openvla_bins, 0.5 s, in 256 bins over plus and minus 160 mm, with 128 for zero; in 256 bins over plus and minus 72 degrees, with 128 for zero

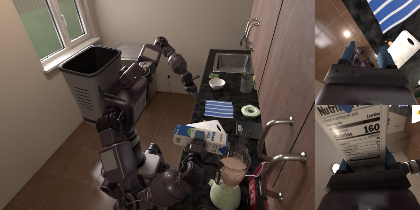R 179 151 843, 30 -59 75, 2 79 62, 67. L 288 -95 1563, 39 67 63, 49 43 -76, 60. Camera 1054, -8 -80 -59

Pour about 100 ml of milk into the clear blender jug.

128 125 125 129 126 131 156 128 128 128 128 128 128 163
